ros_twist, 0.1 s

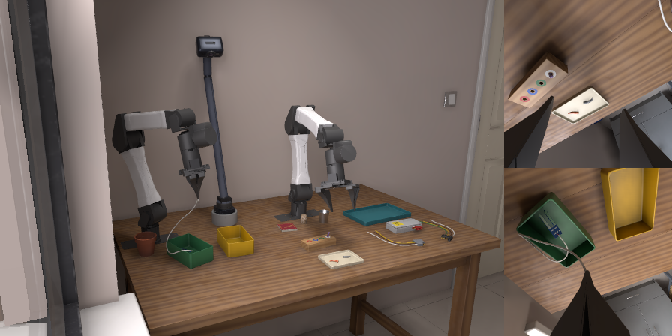R 216 -175 196, 28 10 -95, 12 98 14, 0. L 347 299 125, 36 -8 -93, 74 63 23, 75. Camera 1452 -561 608, -88 41 -24, 42 91 0

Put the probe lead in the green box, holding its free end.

right_twist: {linear: {x: 0.040, y: 0.105, z: 0.071}, angular: {x: 0.26, y: -0.06, z: -0.37}}
right_gripper: {position: 0.000}
left_twist: {linear: {x: 0.000, y: 0.000, z: 0.000}, angular: {x: 0.00, y: 0.00, z: 0.00}}
left_gripper: {position: 0.075}
